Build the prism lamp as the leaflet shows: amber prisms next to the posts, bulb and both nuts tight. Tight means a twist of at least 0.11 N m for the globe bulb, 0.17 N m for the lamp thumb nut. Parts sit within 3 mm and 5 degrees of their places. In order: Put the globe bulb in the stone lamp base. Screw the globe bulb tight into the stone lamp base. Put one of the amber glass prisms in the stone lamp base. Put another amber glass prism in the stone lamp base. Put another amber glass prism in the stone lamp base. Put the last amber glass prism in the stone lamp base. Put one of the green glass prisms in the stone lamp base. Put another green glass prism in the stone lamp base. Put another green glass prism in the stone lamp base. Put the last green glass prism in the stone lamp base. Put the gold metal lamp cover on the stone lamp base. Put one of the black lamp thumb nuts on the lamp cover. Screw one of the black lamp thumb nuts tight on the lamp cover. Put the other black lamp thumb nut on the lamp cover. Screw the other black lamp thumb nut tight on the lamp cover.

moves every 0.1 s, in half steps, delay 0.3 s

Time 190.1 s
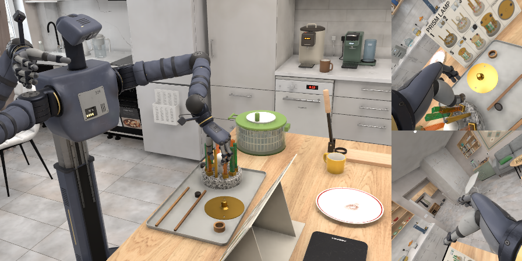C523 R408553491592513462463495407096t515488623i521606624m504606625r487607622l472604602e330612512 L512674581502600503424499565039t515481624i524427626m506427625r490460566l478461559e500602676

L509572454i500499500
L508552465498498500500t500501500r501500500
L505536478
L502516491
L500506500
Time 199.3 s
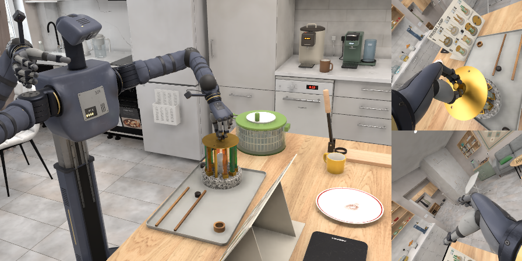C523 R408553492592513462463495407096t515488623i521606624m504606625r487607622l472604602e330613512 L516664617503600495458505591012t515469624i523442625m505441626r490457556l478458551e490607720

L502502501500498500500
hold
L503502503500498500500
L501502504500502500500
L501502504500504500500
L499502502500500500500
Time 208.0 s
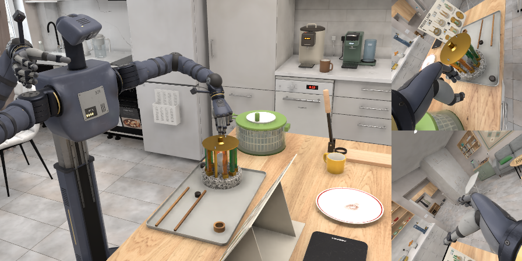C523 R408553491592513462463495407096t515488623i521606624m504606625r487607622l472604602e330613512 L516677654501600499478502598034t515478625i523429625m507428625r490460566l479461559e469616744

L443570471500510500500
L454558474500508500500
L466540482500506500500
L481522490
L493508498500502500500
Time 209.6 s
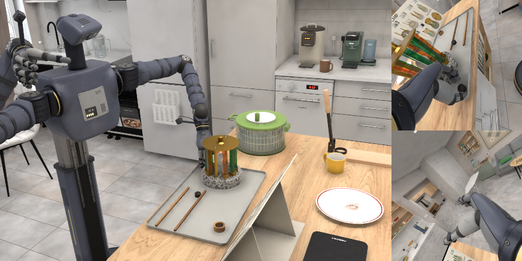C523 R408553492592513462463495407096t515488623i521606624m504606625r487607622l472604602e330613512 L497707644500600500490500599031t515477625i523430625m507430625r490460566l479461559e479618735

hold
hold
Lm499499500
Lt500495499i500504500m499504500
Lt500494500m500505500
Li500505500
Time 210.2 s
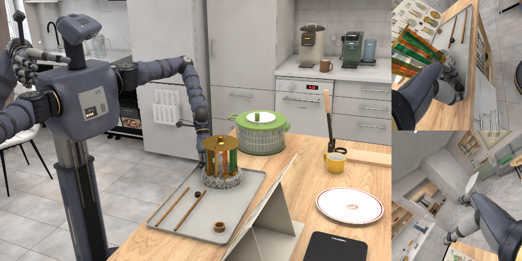C523 R408553492592513462463495407096t515488623i521606624m504606625r487607622l472604602e330613512 L497710644500600500490500599031t515477625i523430625m507431625r490460566l479461559e481619733

Lt500496500i500505500m500505500
Lt500495500i500505500m500505500
Lt500500499i500505500m499500500
Lt500498500i500501500m500501500
Lt500494498i500502499m500503498
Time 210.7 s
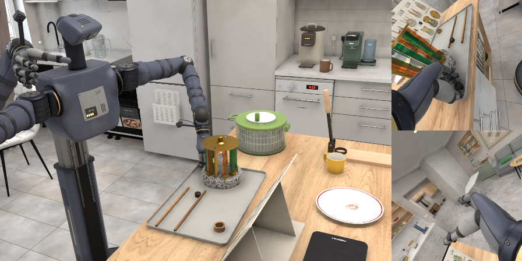C523 R408553491592513462463495407096t515488623i521606624m504606625r487607622l472604602e330613512 L497710644500600500490500599020t515472625i523436625m506436626r490460566l479461559e481619733

Lt501488497i499503499m500506498r500500497l500500498
Lt501491498i500503499m500504499
L500498500t500492498m500504499l500500497
L500480500500498500500r500500497
L502460501500492500500i499503499m500505498l501500498
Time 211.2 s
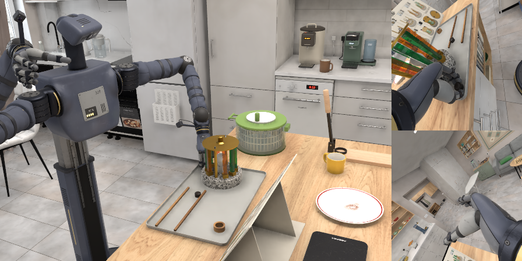C523 R408553492592513462463495407096t515488623i521606624m504606625r487607622l472604602e330613512 L497710644500600500490500599018t515470624i524438625m506437625r490459564l479461558e481619733

L512444507500472500500r500500497l501499498
L522438513500450500500
L526438514500436500500r500500497l500500498
L529440515500430500500t501491498i499504499l500500498
L531442515500428500500t501490498m500506498r500499498l500500498
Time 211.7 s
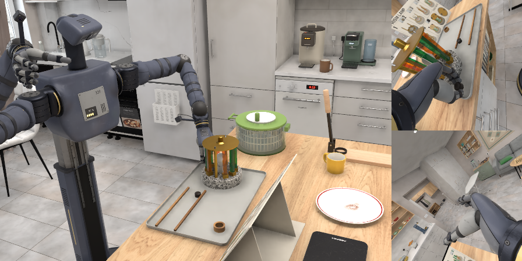C523 R408553491592513462463495407096t515488623i521606624m504606625r487607622l472604602e330613512 L499701645500600500476500597018t515470624i524438625m506437626r490460560l479460555e477617737

L531442515500428500500r499499498
L529442515500428500500l500499499
L529442515500428500500t500490497i500505499r499499499
L529442515500428500500
L528442514500428502500
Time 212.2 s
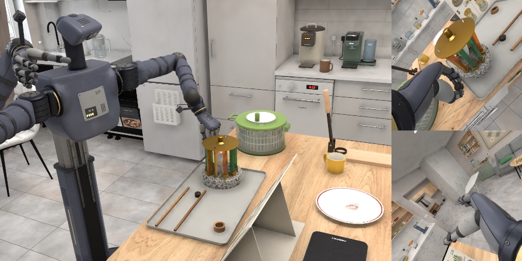C523 R408553492592513462463495407096t515488623i521606624m504606625r487607622l472604602e330613512 L507685650500600500422500563017t516470625i523438625m507437626r490459557l479460552e472616742

L528444514500428502500r500499499l500499499
L528446512500428502500
L524450506502430501500
L522454498502430501500
L521464484502428501500e554462420
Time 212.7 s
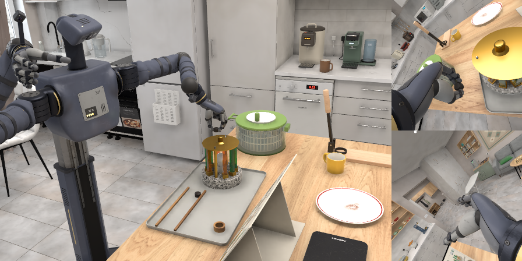C523 R408553492592513462463495407096t515488623i521606624m504606625r487607622l472604602e330613512 L514670654501600499400501501017t515470624i524438625m507437626r490458556l478458551e478615736

L518472473500428502500e553458408
L513478462502428501500e549466401
L509486452501428504500e542466397
L508492442500430502500e533452386
L507496438502430500500e522446385
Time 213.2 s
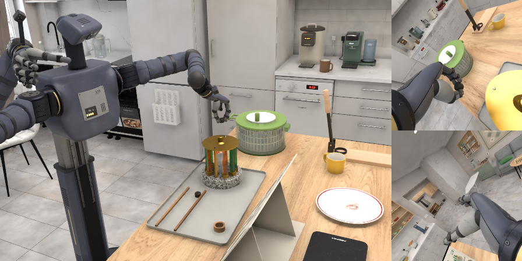C523 R408553492592513462462495407096t515488623i521606624m504606625r487607622l472604602e330612512 L520659651501600499420500440017t515470624i524438625m507437626r490458556l478458551e491608719

L503498439502434500500e511448390
L502498444500440500500e502456402
L503498456498454500500e497466424
L503500472498470500500e496476450
L501500489500486500500
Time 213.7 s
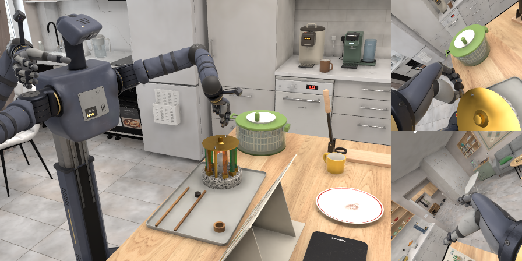C523 R408553491592513462462495407096t515488623i521606624m504606625r487607622l472604602e330613512 L522658634500600501477501403017t515470624i524438625m507437626r490458556l478458551e498594685

L500500498500496500500
hold
hold
Lt502490497r500499500
hold
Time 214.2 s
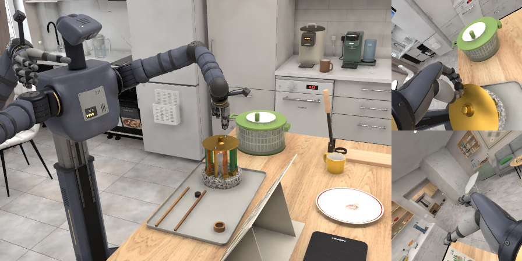C523 R408553492592513462463495407096t515488623i521606624m504606625r487607622l472604602e330613512 L522658630500600500491500400017t515470624i524438625m507437626r490458556l478458551e497591678

hold
hold
L500514502
L502528501
L502532500
L502528500
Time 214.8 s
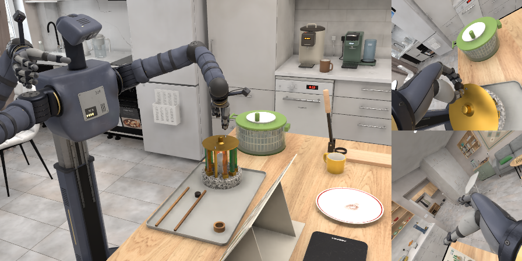C523 R408553491592513462463495407096t515488623i521606624m504606625r487607622l472604602e330613512 L522658630500600500491500400017t517470624i524438626m507437626r490457556l478458551e497591678

L502522500t500490498
L500514500
L500510500
L500510500
hold
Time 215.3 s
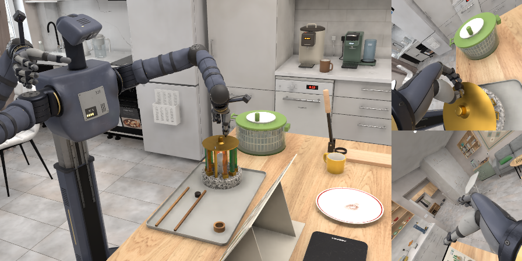C523 R408553491592513462463495407096t515488623i521606624m504606625r487607622l472604602e330613512 L523665630500600500491500400017t517470624i524438626m507437626r490457556l478458551e498595677

hold
hold
L500502498498522500500
L498502499498550500500e497486521
L498502500500578500500t500492498
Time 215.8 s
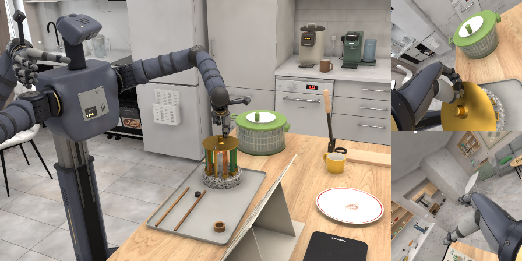C523 R408553492592513462463495407096t515488623i521606624m504606625r487607622l472604602e330613512 L523667631500600500491500400017t516470625i524438625m507437626r490457556l478458551e499596677

L498502500500596500500
L498502500500604500500e490488568
L498502500500606500500t499492498m499505498e490504583
L500502500500608500500i499504499
L500502498498608500500e482546608
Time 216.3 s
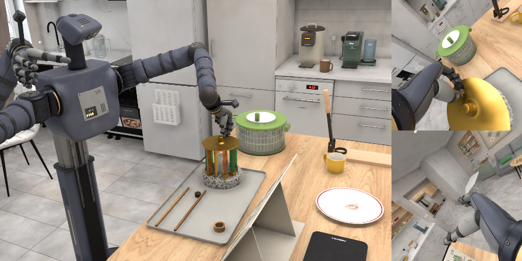C523 R408553491592513462463495407096t515488623i521606624m504606625r487607622l472604602e330613512 L522667630500600500443500418017t517470625i524438626m507437625r490457556l478458551e498593684

L498502500498606499500
L499502502500604498500
L500502500500602500500
L500502500500598500500
L500502500498590500500
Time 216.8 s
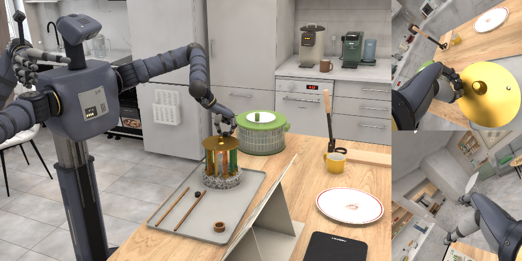C523 R408553492592513462463495407096t515488623i521606624m504606625r487607622l472604602e330613512 L522667630500600500400500503017t516470625i524438626m506437625r490457556l478458551e493600710

L500502500498580500500
L500502500500574500500e491500513
L502502500500574500500
L502502500500574500500e505514497
L502502500500574498500
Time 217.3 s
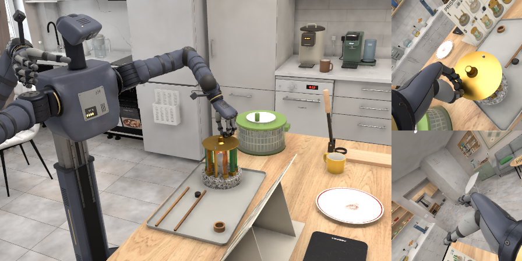C523 R408553492592513462463495407096t515488623i521606624m504606625r487607622l472604602e330613512 L522667630500600500437500577017t516470625i524439625m506438625r490457556l478458551e486607726

L502502500500580500500e519528477
L502502500500586500500t498491498m500503499
L502502500500594500500
L502502500500602500500
L501502498500606500500
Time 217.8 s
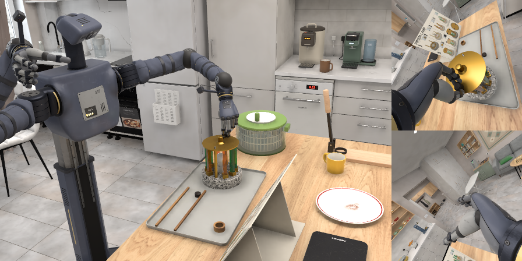C523 R408553492592513462463495407096t515488623i521606624m504606625r487607622l472604602e330612512 L522667630500600500500500600017t517471625i524439625m506438625r490457556l478458551e488610723

L500502498502608500500
L500502498502596500500
L500502498502578501500t497491498e520498423
L499502496502550501500
L499502496504522499500
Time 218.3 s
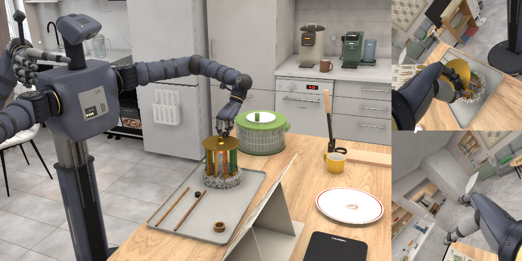C523 R408553492592513462463495407096t515488623i521606624m504606625r487607622l472604602e330612512 L522667631501600499580500561017t517470625i524439626m506438625r490457556l478458551e497613705

hold
L500502498
Lt496492497
Lt498496499i500501500m500501500
L500502498502498500500t500501500i500499500m500499500
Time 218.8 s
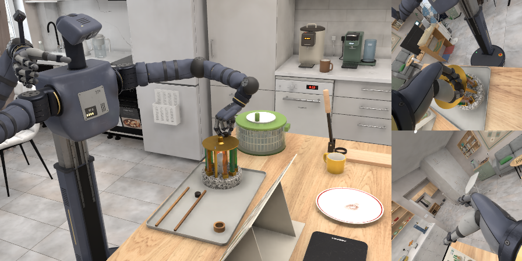C523 R408553492592513462463495407096t515488623i521606624m504606625r487607622l472604602e330612512 L522667631500600499597500526017t516470625i524439626m506438625r490457556l478458551e499612694

L500498498502482500500t500502500i500498500m500498500
L500496498502460500500t500503500i500497500m500497500
L500494500500436500500t499503500i500496500m500496500e484494560
L499494502500414500500t499506500i500492500m500493500r500502502l500501502
L499494504500402500500t499504500i500494500r500503504l500501503
